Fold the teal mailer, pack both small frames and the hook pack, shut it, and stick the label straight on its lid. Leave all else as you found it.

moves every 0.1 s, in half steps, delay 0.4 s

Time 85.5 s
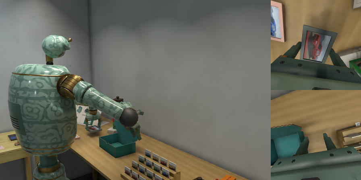C510 R502635616532592522555500417050e492577532 L415658728499600500584500554094e349585702

R502498499500500500505
R521494492 L498474487
R554486482498502504504 L493438468500502500500e467474520
R575478474495502506500 L495428454500516500500
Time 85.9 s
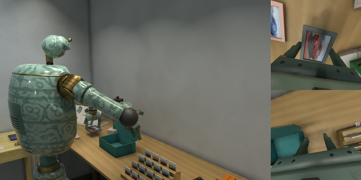C510 R502635616532592522555500417050e492577532 L414658728499600500584500554094e349585702

R581476474495502506505 L505442446498536501500
R581480472496502505500 L513462448498546501500
R579484468498502507505 L518478457498550501500
R577490460495500506500 L520488460498552501500
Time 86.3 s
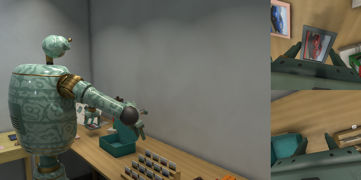C510 R512632613530593520554500416059e493573530 L413648722500600501587500550094e343581705

R575498456496500505505 L520492463498550501500
R570506450496502505500 L520494463497550500500
R565512444496502505504 L520496463497550500500
R560518440496502505500 L520496463500550500500
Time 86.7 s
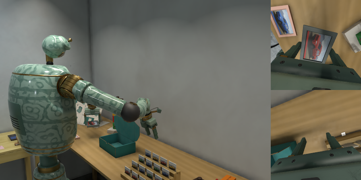C510 R529629606525595516554500416069e494568528 L417642712499600500599501515094e345580706

R559522438496502505504 L521496464500550500500
R559522438496502505500 L519496466500550500500
R557522440495502504500 L521496464498550501500
R542516456497500502500 L524496462498550501500
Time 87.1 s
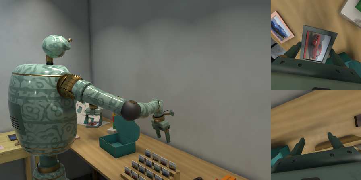C510 R544632594521597514553501415078e494567526 L421641704499600500597501477094e349581705

R518506481 L528496457499550498500
L537498450499548498500
L549500438500544500500
L561502432500530500500
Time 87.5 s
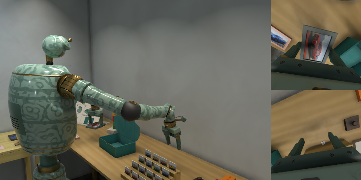C510 R556637582517598511552501415082e494568528 L426641696499600500581501441094e354583703

L568504431500514500500
L571506432
L573506430
L573506430
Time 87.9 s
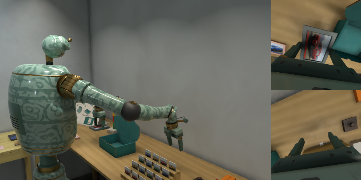C510 R556637581517598511552500415082e494568528 L437641683499600500559500419094e365584698

L573506430
L573506430500500497500
L572506433
L553504450
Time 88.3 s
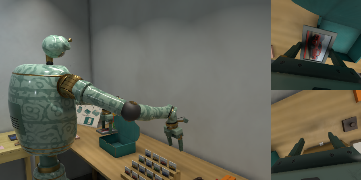C510 R556637581518598511552500415082e494568528 L452643668498600500557501418094e383585687

L522502476
hold
R498498501
L498498501
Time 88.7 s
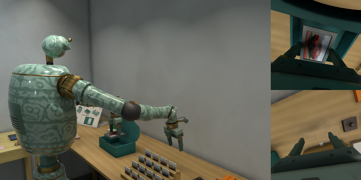C510 R556637581517598511552500415082e494568528 L467644654499600500557501418094e397583672

hold
L500508500
L500546500
L502580499
